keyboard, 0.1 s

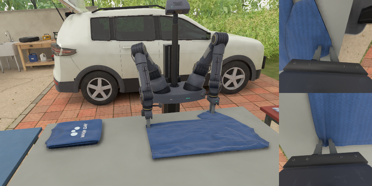R 25 732 1205, 0 100 -1, 10 -1 -100, 21. L 522 733 1368, 0 100 0, -10 0 100, 27. Base. Camera 747, -2 38 93, 100 5 0

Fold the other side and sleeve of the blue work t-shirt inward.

R> d1 s1 x10 L> s1 x9
